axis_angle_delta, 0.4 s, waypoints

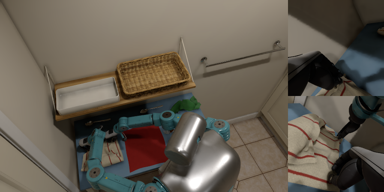R 600 148 13, 0 0 -100, 64 77 0, 13, tips 16 36 122, 20 62 123, 4 65 123. L 662 300 34, 3 2 -100, -64 -76 -4, 0, tips 14 -40 124, 22 -48 125, 3 -47 125. Base. Camera -86 397 1386, 48 -39 -79, -67 -75 -3

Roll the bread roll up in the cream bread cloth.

right position: 0.1 0.0 -0.4; rotation: -0.60 0.77 -0.23 0.2; gripper: 1.6; thumb: -0.1 0.0 0.1; index: 0.0 0.0 0.1; middle: 0.0 0.0 0.1
left position: 0.0 0.1 0.0; rotation: 0.42 0.86 0.28 0.1; thumb: 0.7 -3.6 -2.0; index: -0.4 2.5 -1.4; middle: 0.2 1.4 -0.8
base: 0.0 0.0 0.0
